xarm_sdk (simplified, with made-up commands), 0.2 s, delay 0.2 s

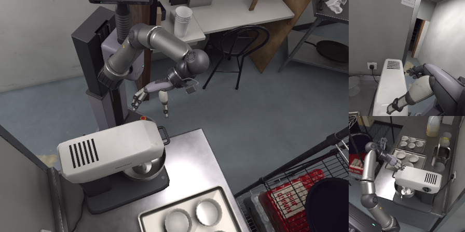R 359 -370 1396, 10 -57 -81, -97 -25 5, 81, tips 12 -10 103, 18 87 105, 3 89 106, -11 90 103. Camera 508 -707 2035, -11 49 -87, 91 40 12
arm.set_servo_cartesian([358.6, -369.9, 1396.1, 176.4, -35.5, -73.5])
arm.set_gripper_position(850)
arm.move_thumb(12.4, -9.6, 103.5)
arm.move_index(17.8, 87.4, 104.8)
arm.move_middle(3.2, 89.5, 105.7)
arm.move_ring(-10.6, 89.5, 102.5)

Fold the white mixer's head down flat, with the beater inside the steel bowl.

arm.set_servo_cartesian([358.8, -368.7, 1398.2, 176.4, -36.0, -73.3])
arm.move_thumb(12.5, -10.2, 103.7)
arm.move_index(17.7, 88.6, 105.0)
arm.move_middle(3.3, 90.2, 105.5)
arm.move_ring(-10.5, 90.1, 102.3)
